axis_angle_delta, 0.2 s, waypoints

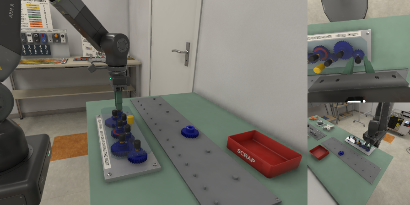R 421 125 54, 0 0 -100, 1 100 0, 30. Base. Camera 310 -550 323, 33 87 -35, 94 -34 3

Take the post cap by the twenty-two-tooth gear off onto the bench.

position: 0.0 0.0 0.0; rotation: 0.31 0.06 0.95 0.7; gripper: 0.0
base: 0.0 -0.1 0.0
